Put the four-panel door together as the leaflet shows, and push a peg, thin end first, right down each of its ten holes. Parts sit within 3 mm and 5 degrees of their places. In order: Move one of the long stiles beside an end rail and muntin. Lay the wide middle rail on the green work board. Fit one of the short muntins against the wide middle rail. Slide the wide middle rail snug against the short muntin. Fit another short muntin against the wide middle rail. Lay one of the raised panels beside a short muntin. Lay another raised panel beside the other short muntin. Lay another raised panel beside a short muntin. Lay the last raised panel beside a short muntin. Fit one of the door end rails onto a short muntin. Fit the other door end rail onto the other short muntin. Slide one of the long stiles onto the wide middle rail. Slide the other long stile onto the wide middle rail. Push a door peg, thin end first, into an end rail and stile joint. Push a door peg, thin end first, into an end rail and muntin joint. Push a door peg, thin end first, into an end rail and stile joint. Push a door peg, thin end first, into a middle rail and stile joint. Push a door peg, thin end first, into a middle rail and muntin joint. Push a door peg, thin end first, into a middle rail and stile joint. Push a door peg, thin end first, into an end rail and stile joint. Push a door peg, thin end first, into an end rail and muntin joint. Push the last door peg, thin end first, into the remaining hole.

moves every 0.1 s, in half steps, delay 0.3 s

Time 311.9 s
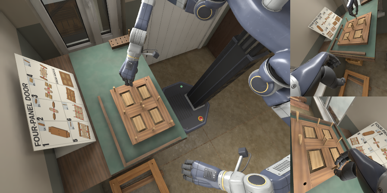C567 R500685349502600496460497408007t515535624i524560626m506554625r490541560l478539555e520621452 L566671244500600500594500465045t514483625i521422626m504423626r487422622l472420609e664623253

R501498502r500500502l501500502e498490497
R501492502e499492498
R501484502r500499501e499490498
R500472503r500499501
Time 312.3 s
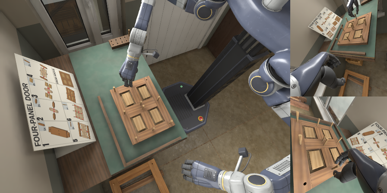C567 R500685349502600496460497408020t515529624i524565626m506565625r490541563l478539558e520621452 L566671244500600500594500465045t514483625i521422626m504423626r487422622l472420609e664623253

R501462507
R499462534500498500500
R497468567500494500500r500500501
R496474588500492500500e549498568 Le496500498
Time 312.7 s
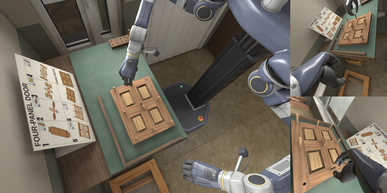C567 R500680349502600496460497408021t515529624i524565626m506565625r490541565l479539560e520619452 L566671244500600500594500465045t514483625i521422626m504423626r487422622l472420609e664624253

R496480598500490500500e556504570
R493486600503490500500e561512567
R494490599503490500500e562516558
R494494599503488500500e563524550
